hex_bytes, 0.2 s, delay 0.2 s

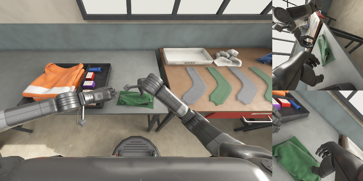R 31 483 333, -1 100 0, -16 0 99, 40, tips 15 19 124, 21 74 125, 4 75 125, -13 75 122, -28 77 110. L -167 480 292, 0 81 58, -98 12 -17, 35, tips 15 -22 124, 21 -72 125, 4 -72 125, -12 -72 122, -28 -74 109. Base. Head 0 52. Camera 561, 0 82 58, 100 0 0

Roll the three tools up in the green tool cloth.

7E77F17FC800800800950800800800800800800800800800800800800800800800800800800800800800A2F800800800800800800800800800800800800800800800800800800800800
